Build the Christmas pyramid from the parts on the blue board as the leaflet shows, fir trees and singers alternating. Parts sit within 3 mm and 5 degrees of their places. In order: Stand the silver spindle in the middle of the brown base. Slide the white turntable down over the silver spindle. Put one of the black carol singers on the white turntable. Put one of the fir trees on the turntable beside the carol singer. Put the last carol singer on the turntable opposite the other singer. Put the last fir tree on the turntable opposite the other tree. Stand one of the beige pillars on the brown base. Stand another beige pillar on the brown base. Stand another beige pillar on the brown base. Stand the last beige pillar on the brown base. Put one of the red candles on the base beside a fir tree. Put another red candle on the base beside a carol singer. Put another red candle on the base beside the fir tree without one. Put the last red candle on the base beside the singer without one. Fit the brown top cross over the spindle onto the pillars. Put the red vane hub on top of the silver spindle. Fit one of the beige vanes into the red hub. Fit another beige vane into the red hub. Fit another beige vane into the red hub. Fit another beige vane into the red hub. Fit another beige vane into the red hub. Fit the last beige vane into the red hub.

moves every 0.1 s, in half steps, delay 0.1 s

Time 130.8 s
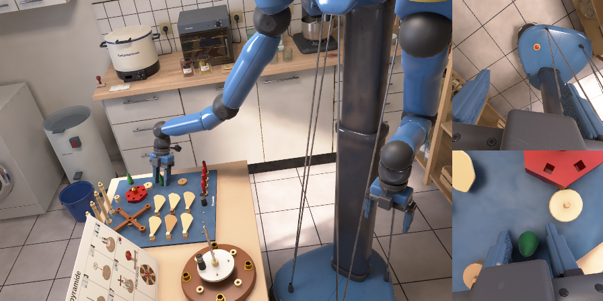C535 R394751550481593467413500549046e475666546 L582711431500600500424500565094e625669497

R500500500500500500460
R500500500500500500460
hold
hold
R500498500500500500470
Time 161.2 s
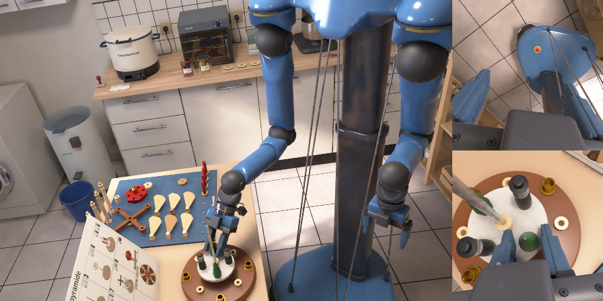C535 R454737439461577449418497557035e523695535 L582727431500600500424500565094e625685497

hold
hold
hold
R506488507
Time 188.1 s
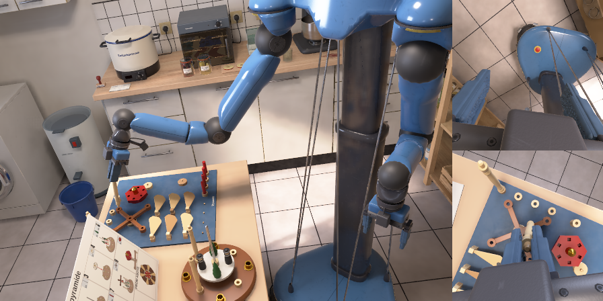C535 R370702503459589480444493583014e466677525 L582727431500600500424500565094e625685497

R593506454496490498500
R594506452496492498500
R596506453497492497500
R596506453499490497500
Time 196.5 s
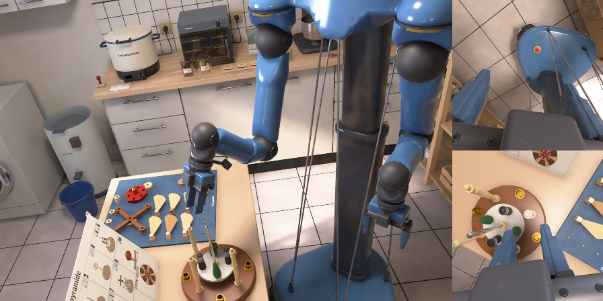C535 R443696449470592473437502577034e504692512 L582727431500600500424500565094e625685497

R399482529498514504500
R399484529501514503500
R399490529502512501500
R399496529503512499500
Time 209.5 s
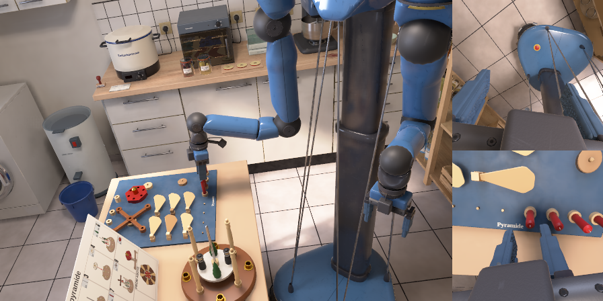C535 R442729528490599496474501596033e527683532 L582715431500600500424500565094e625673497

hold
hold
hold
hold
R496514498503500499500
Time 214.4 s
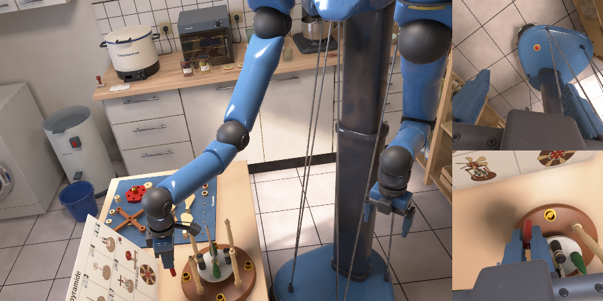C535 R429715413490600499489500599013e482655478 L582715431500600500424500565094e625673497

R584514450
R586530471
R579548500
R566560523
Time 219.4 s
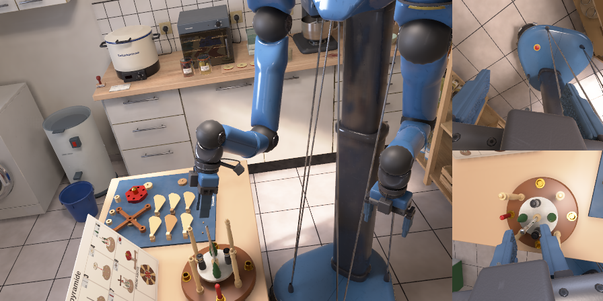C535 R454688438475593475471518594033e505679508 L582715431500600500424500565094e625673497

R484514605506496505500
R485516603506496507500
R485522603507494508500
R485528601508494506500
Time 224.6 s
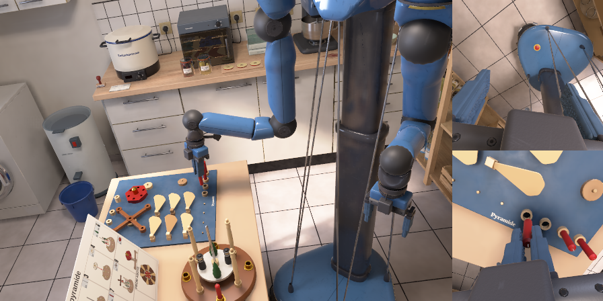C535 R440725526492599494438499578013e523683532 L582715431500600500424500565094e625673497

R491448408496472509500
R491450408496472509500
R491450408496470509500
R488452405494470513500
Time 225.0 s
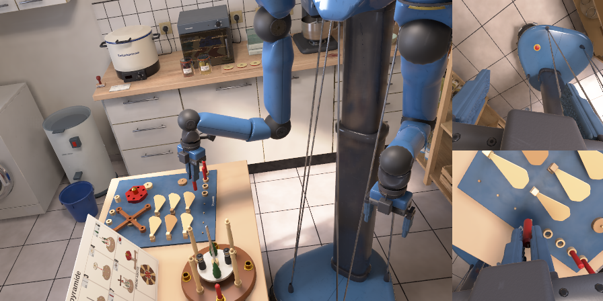C535 R438714506488599491422496563013e517683531 L582715431500600500424500565094e625673497

R488456405494472513500
R489462403495472511500
R490470399494470508500
R491478397495470506500
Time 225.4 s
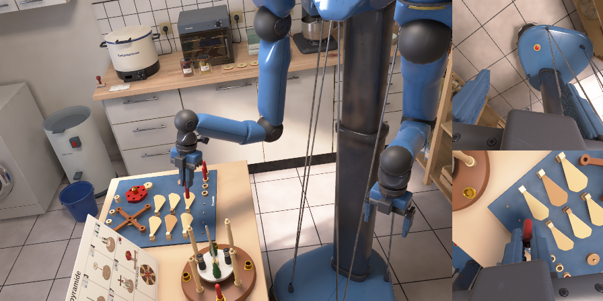C535 R435704484482597484411490544013e510683526 L582715431500600500424500565094e625673497

R491484397498470504500
R491492397502470501500
R493496398503472497500
R495498399505472494500
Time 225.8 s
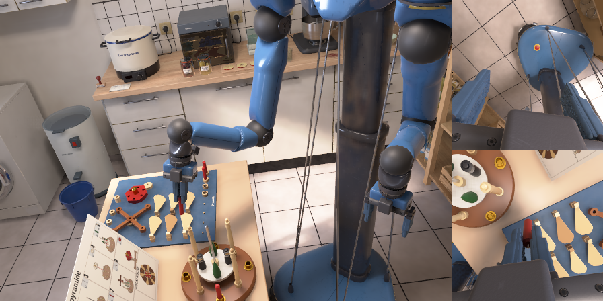C535 R434701461483596479403488522013e500680516 L582715431500600500424500565094e625673497

R494504401508472493500
R494516405511474490500
R497532415514476489500
R497558437511480490500
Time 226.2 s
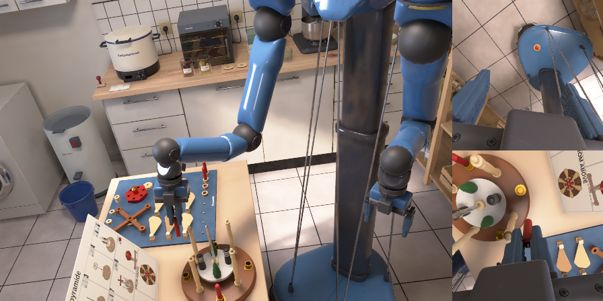C535 R433702439494598484400494501013e489672501 L582715431500600500424500565094e625673497

R497580459508486493500
R499592478
R499590493500498500500
R499572502
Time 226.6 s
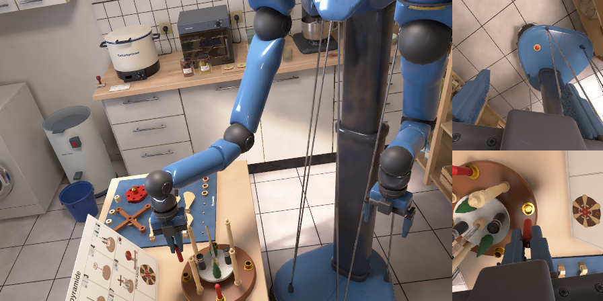C535 R432718428501599490401500489013e485667493 L582715431500600500424500565094e625673497

R498548504
R498524504
R499508502
hold
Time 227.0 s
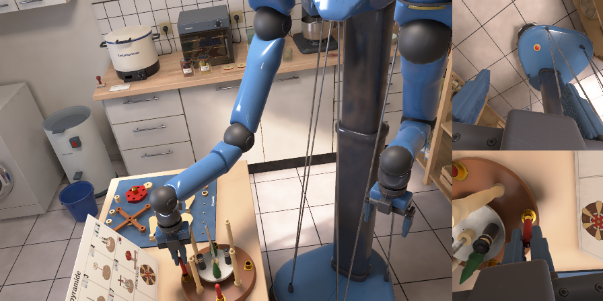C535 R432730428501599490401500489013e485667493 L582715431500600500424500565094e625673497

R501500503
R501500503
R502506501
R502514501
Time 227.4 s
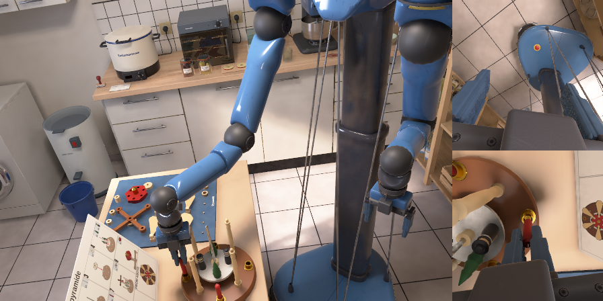C535 R432730428501599490401500489013e485667493 L582715431500600500424500565094e625673497

R500518500
R500520500
R502522501
R501522503
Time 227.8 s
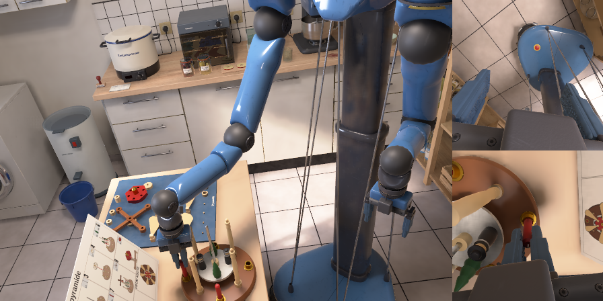C535 R432733428501599490401500489013e485667493 L582715431500600500424500565094e625673497

R501516503
R501510503
hold
hold
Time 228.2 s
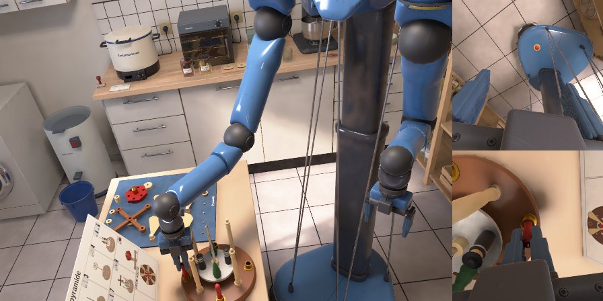C535 R432736428501599489401500489013e485667493 L582715431500600500424500565094e625673497

R501504503501500498512
hold
hold
hold
hold
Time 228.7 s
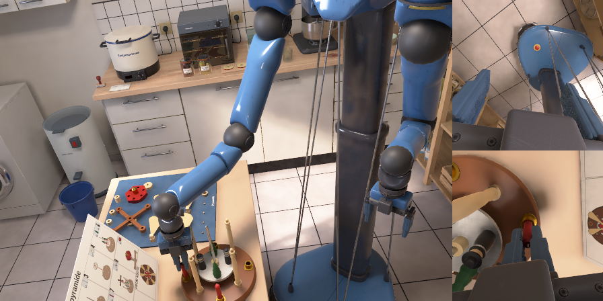C535 R432736428501599489401500489015e485667493 L582715431500600500424500565094e625673497

hold
hold
hold
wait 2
R500482500
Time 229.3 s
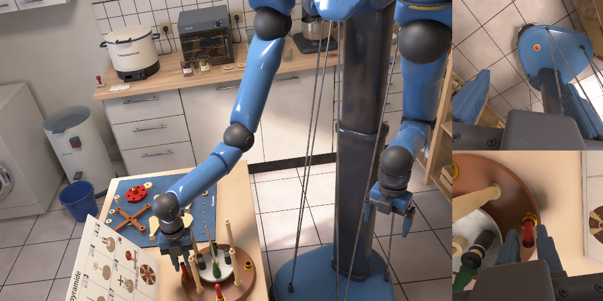C535 R432737428502599490401500489025e485667493 L582715431500600500424500565094e625673497

R499464502
R498458505
R495458506502502501508
R480462506502504501500
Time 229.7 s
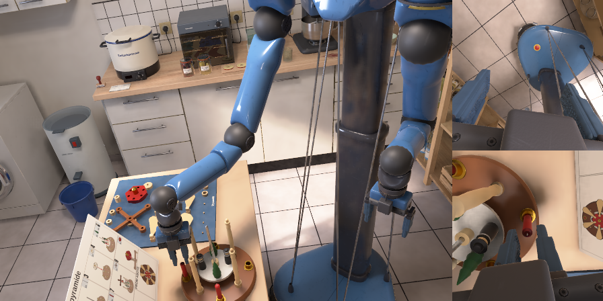C535 R432729429501599490401500489025e485667494 L582715431500600500424500565094e625673497

R460468506500508500500
R440474512501512498500
R430478523503516499500
R451486546503518499500
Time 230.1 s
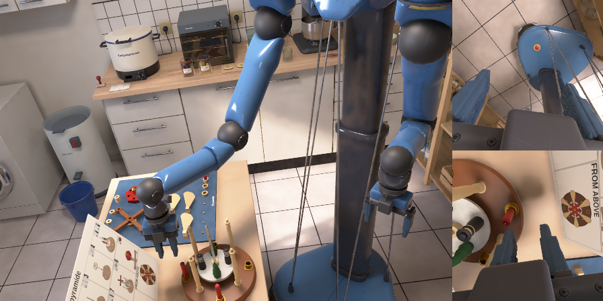C535 R422722431501600490400500497033e480664492 L582715431500600500424500565094e625673497

R480496568503520499500
R505504590502520501500
R520506601502518501500
R527510606503520499500
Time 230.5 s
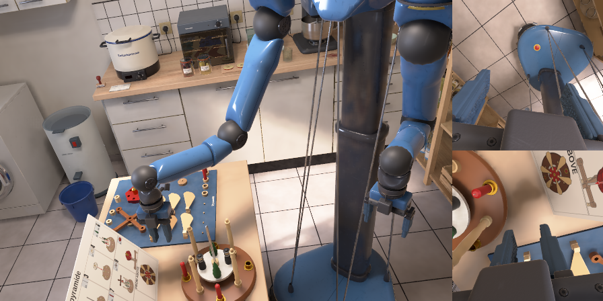C535 R418722448500600492401501512033e480668500 L582715431500600500424500565094e625673497

R525512606503520499500
R523512605503518499500
R523512605503520499500
R523512605503520497500
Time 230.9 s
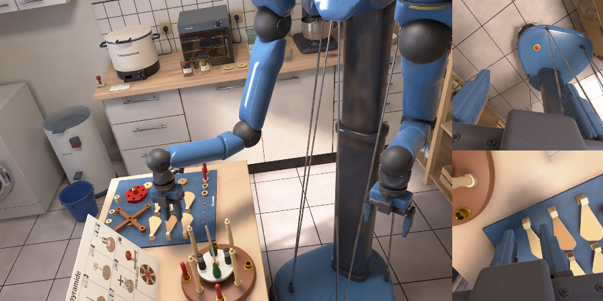C535 R424724471499600493404501526033e491677514 L582715431500600500424500565094e625673497

R523510605503520497500
R525510606504520500500
R525510606504518500500
R523510605503518499500
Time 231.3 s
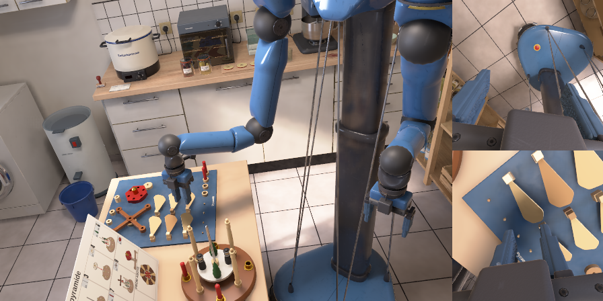C535 R429727495499600496409501541033e502681524 L582715431500600500424500565094e625673497

R524512603503520499500
R524512603503520499500
R523510605503518499500
R523510605505518498500
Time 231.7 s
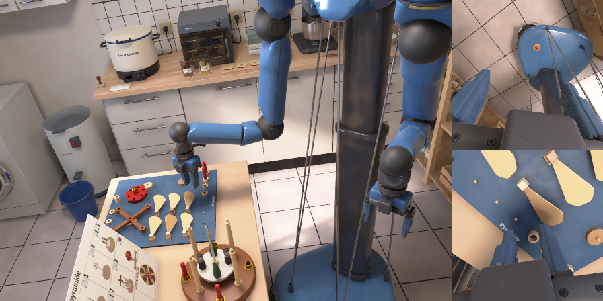C535 R434729518499600497416501554033e512683530 L582715431500600500424500565094e625673497

R523512605505520498500
R520510601503520499500
R519510594503518499500
R516508573503514499500
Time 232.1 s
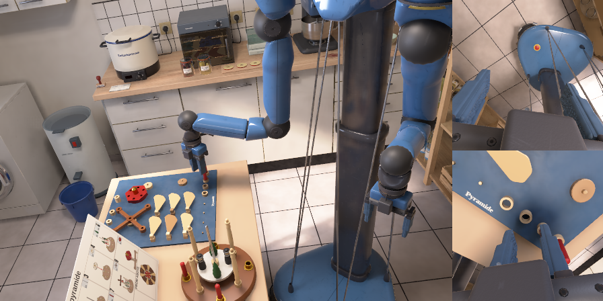C535 R439731541500600498425501566033e518683532 L582715431500600500424500565094e625673497

R510504551503508499500
R504502526
R499500506502502501500
hold
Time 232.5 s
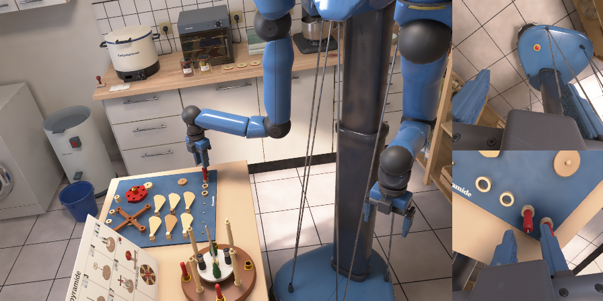C535 R442732550500600499429501570033e518683532 L582715431500600500424500565094e625673497

R500500500
R500502500
R498514499
R498528499
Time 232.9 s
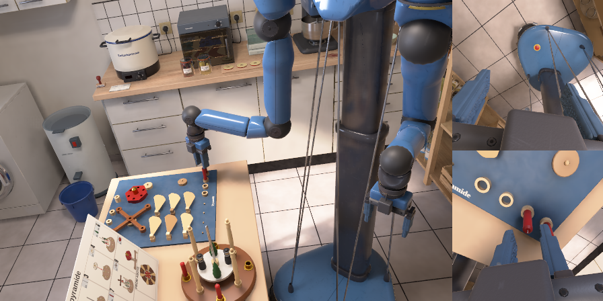C535 R441733550500600500429500571033e519683532 L582715431500600500424500565094e625673497

R498536499
R500538500500498500500
R500534500
R501528498
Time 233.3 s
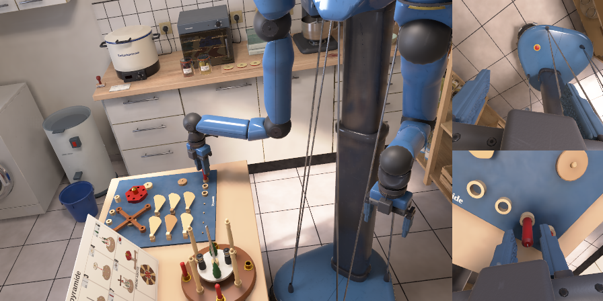C535 R441741550500600500429500570033e519683532 L582715431500600500424500565094e625673497

R501516498
R500504500
hold
R500498500502500501468
hold
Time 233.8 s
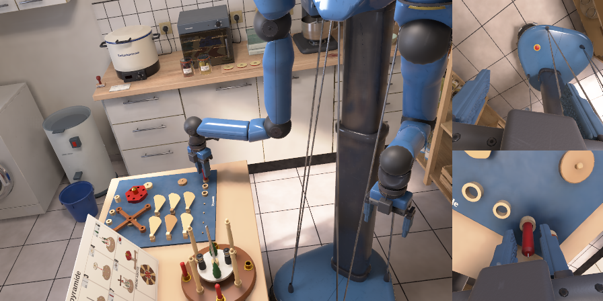C535 R441744550500600500429500570033e519683532 L582715431500600500424500565094e625673497

R500500500
hold
hold
hold
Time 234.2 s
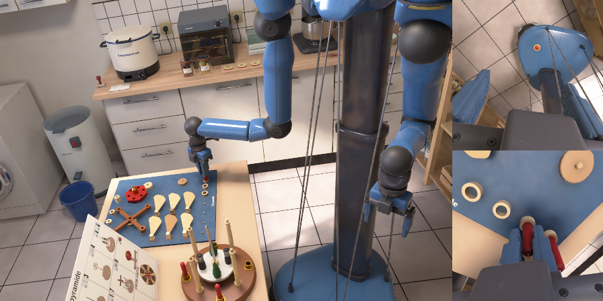C535 R441744550500600500429500570014e519683532 L582715431500600500424500565094e625673497

hold
hold
R500482500
R501466498
R501464492498502499500
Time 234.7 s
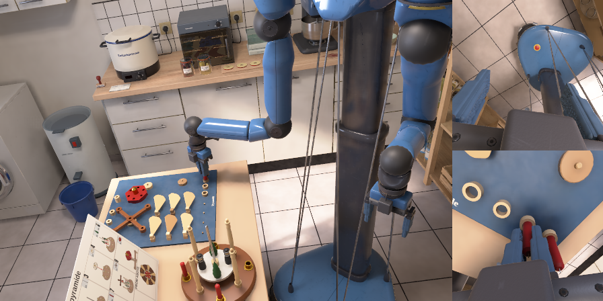C535 R441742550500600501429499570013e519683532 L582715431500600500424500565094e625673497

R502470481
R506478457500504500500
R511488432501508498500
R513492414500510500500
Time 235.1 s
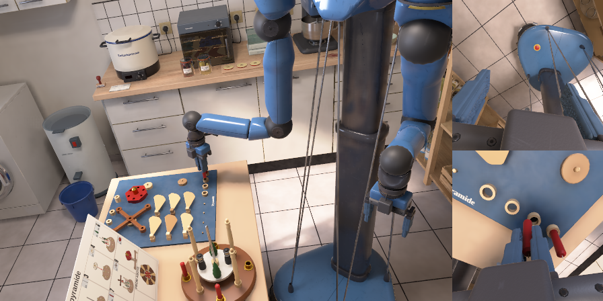C535 R442736545500600500430500571013e520683532 L582715431500600500424500565094e625673497

R513490403500512500500
R514490396498512499500
R514490396498512499500
R514490396498514499500
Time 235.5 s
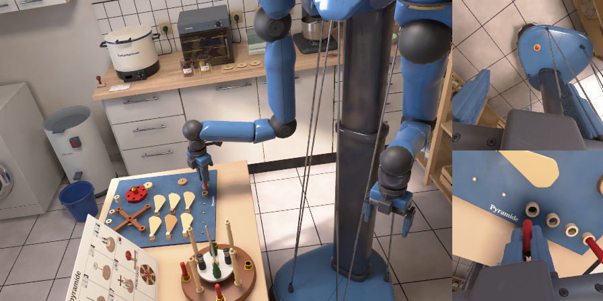C535 R445733524500600501436499577013e523683532 L582715431500600500424500565094e625673497

R514490396497514501500
R514490396497512501500
R514490396498512499500
R513490394498512499500
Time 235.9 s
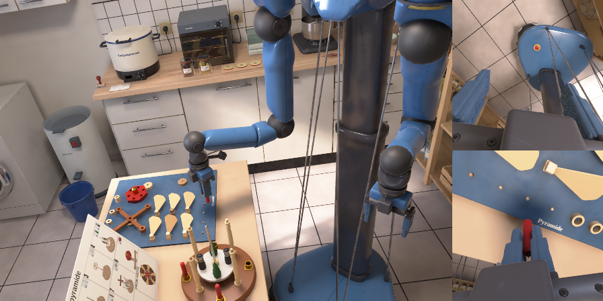C535 R448731501500600501444499583013e521683532 L582715431500600500424500565094e625673497

R513490394498512499500
R512490396498512499500
R513490398498512499500
R512490400498512499500
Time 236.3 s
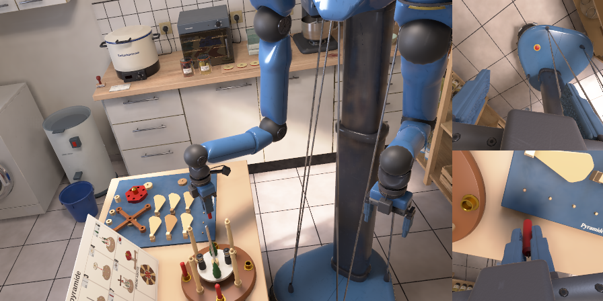C535 R451729478500600501452499588013e513683526 L582715431500600500424500565094e625673497

R510492410498512499500
R509502432500510500500
R507514455500506500500
R503524475498504499500
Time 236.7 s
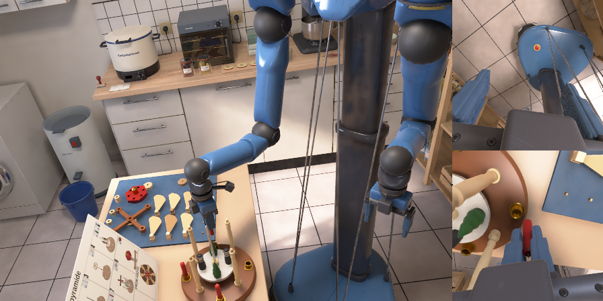C535 R453728459500600501460499592013e507681517 L582715431500600500424500565094e625673497

R500528489497504501500
R499518497
R500506500
hold
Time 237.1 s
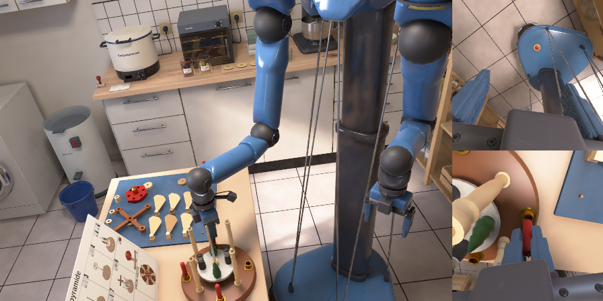C535 R454733455500600500463500593013e506681515 L582715431500600500424500565094e625673497

hold
R500506500501500498500
R500514500
R499518502
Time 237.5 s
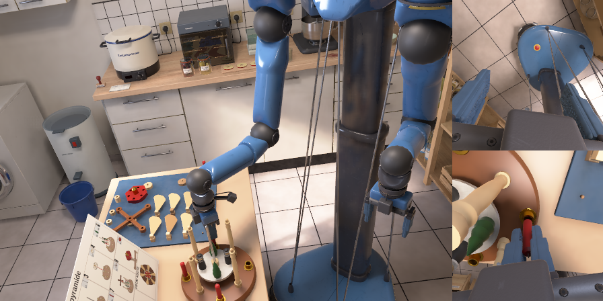C535 R454735455501600500463500593013e506681515 L582715431500600500424500565094e625673497

R499518502
R502520501
R502524501
R502518501
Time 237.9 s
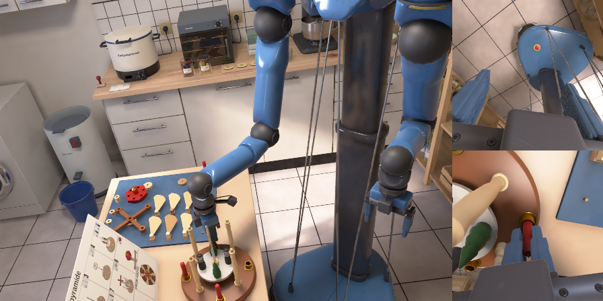C535 R454738455501600500463500593013e506681515 L582715431500600500424500565094e625673497

hold
hold
R500506500500500500511
hold
hold
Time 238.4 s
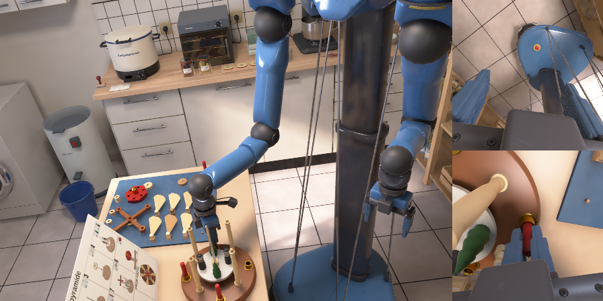C535 R454739455500600500463500593013e506681515 L582715431500600500424500565094e625673497

hold
hold
hold
R502498501
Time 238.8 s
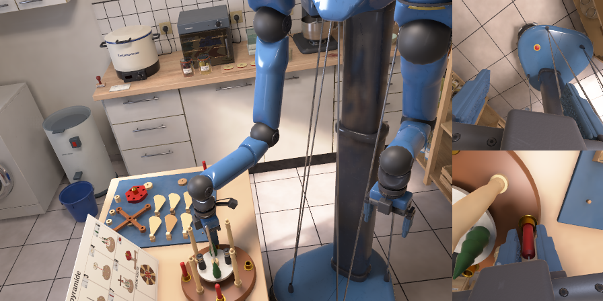C535 R454740455500600500463500593024e506681515 L582715431500600500424500565094e625673497

hold
hold
R500484500
R500466500
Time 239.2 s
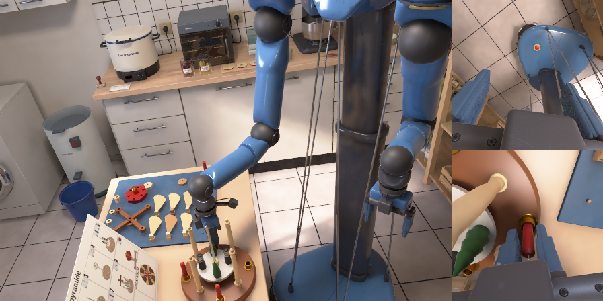C535 R454740455500600500463500593024e506681516 L582715431500600500424500565094e625673497

R500456500
R500450500500500500508
R499446502
R498450505500502500500
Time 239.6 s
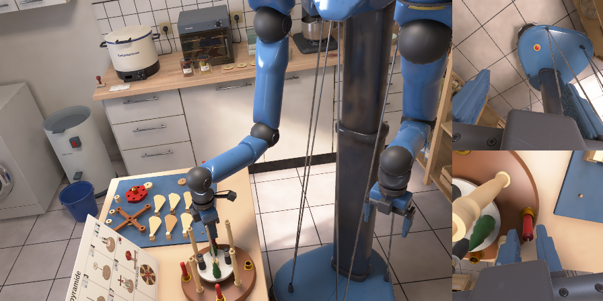C535 R454731455500600500463500593024e506681515 L582715431500600500424500565094e625673497

R489466519499502502500
R480484539498502504500
R471496564498502504500
R465502583500502504500
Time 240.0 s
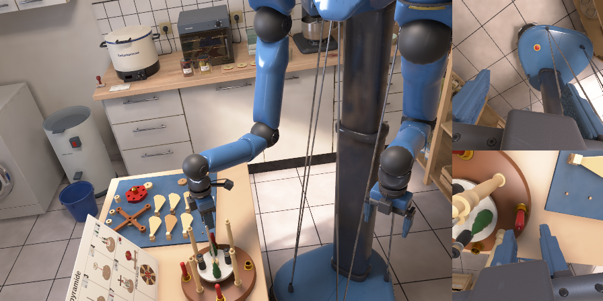C535 R452723460499600499464500593032e506681517 L582715431500600500424500565094e625673497

R461504592500504504500
R458506593498504505500
R458506593498502505500
R460506594499502506500
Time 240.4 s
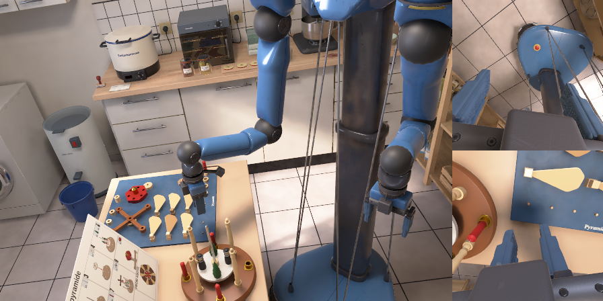C535 R443724479496600498466501594032e510683525 L582715431500600500424500565094e625673497

R464506595499504506500
R468506595500504504500
R478506598500502504500
R489504603499502506500
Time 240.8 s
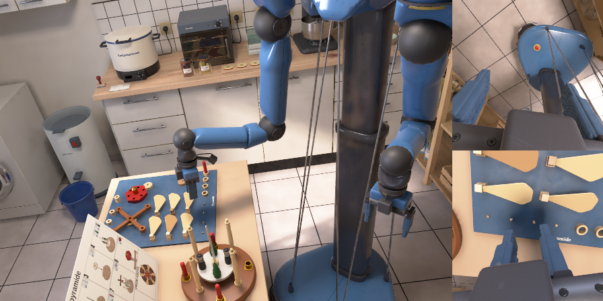C535 R435725501492600496468501595032e513683529 L582715431500600500424500565094e625673497

R501504601499504506500
R510506601499504506500
R517506600501502507500
R521506599502502505500
